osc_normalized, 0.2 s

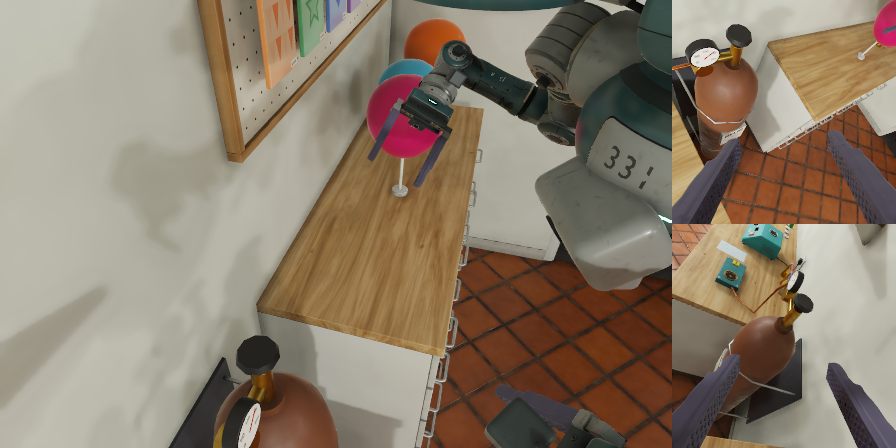R 151 -370 1423, 75 40 -53, 64 -63 43, 80. L 367 79 1471, -14 -69 -71, -87 -26 43, 80. Camera 546 186 1851, -34 -69 -63, -89 46 -2

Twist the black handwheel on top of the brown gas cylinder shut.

[-0.001, -0.001, -0.121, 0.000, 0.000, 0.000, -1.00, -0.002, -0.001, -0.121, 0.000, 0.000, 0.000, -1.00]
